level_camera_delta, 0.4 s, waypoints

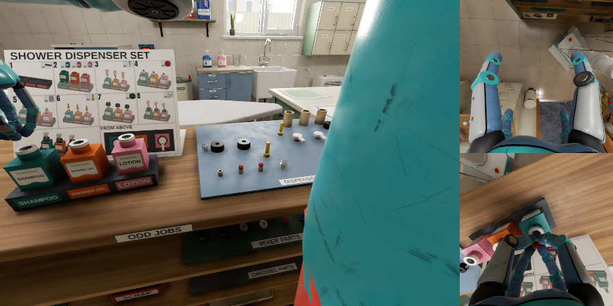R -381 134 295, 0 100 0, -60 0 80, 8, tips 0 -11 123, 11 0 122, 0 11 122, -10 0 123. L -456 -43 -141, 0 100 0, 53 0 85, 126, tips 0 73 123, 73 0 123, 0 -73 123, -73 0 123. Base. Head -58 31. Camera 279, 0 52 86, 100 0 0

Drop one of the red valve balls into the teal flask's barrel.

R500509501500500500492t500502499i496500498m500498499r503500499 L500500500500500500500 B500500500
